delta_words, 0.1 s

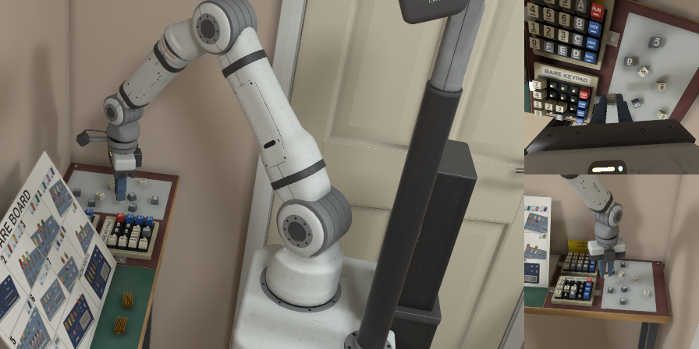R -217 918 1402, 0 100 0, -31 0 95, 17. Base. Camera 977, 7 51 86, 99 -13 0

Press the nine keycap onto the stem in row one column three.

R right 4 up 2 near 33 ccw 23 close 17 B500500500
